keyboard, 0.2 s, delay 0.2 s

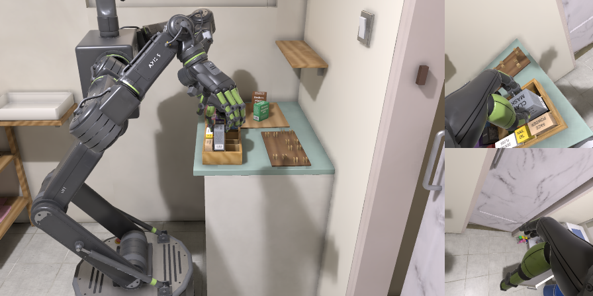R -5 365 904, 0 100 -1, 87 0 -49, 96, tips 15 -12 123, 21 106 124, 4 106 125, -13 107 122, -28 104 102. L -11 576 1300, -1 100 1, -100 -1 4, 33, tips 17 -23 124, 21 -71 125, 5 -70 125, -10 -40 66, -22 -39 59. Base. Camera 708, 0 45 89, 100 0 0

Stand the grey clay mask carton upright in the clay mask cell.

L> f11 x15
